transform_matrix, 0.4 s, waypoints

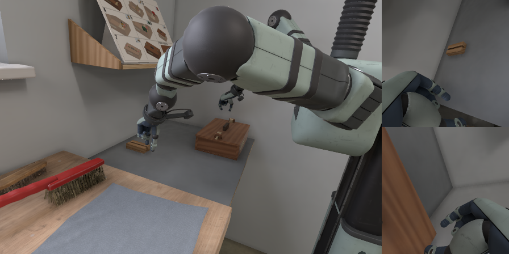R 440 -477 977, -5 -37 -93, 100 -1 -5, 21, tips 13 16 104, 13 63 105, 5 37 62, -8 34 56. L 526 166 972, 1 0 -100, -82 58 -1, 20, tips 13 -17 104, 13 -62 105, 5 -36 62, -8 -34 56. Base. Camera 192 710 1259, 33 -89 -32, -92 -38 10
right matrix: -0.007 0.999 -0.048 0.440 0.927 -0.012 -0.374 -0.477 -0.374 -0.047 -0.926 0.977; gripper: 0.021; thumb: 0.013 0.016 0.104; index: 0.013 0.063 0.105; middle: 0.005 0.037 0.062; ring: -0.008 0.034 0.056
left matrix: -0.578 -0.816 0.007 0.526 -0.816 0.578 -0.005 0.166 0.000 -0.009 -1.000 0.972; gripper: 0.020; thumb: 0.013 -0.017 0.104; index: 0.013 -0.062 0.105; middle: 0.005 -0.036 0.062; ring: -0.008 -0.034 0.056
base: 0.000 0.000 0.000

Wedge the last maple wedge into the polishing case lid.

right matrix: -0.002 1.000 -0.020 0.494 0.990 -0.001 -0.142 -0.385 -0.142 -0.020 -0.990 1.024; thumb: 0.012 0.015 0.105; index: 0.013 0.062 0.105
left matrix: -0.578 -0.816 0.006 0.526 -0.816 0.578 -0.006 0.166 0.002 -0.009 -1.000 0.971; thumb: 0.013 -0.017 0.105; index: 0.012 -0.063 0.105; middle: 0.005 -0.037 0.062
